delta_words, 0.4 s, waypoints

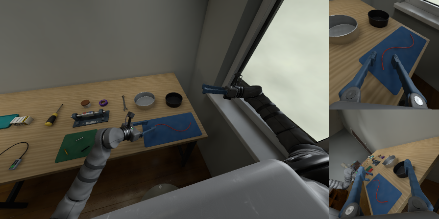R 238 415 527, -96 7 28, 28 43 86, 124. L -91 558 357, 56 57 61, 74 0 -68, 48. Camera 624, 0 76 66, 100 0 0

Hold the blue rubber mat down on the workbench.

R right 0 L right 1 down 50 away 1 tipaway 0 close 26
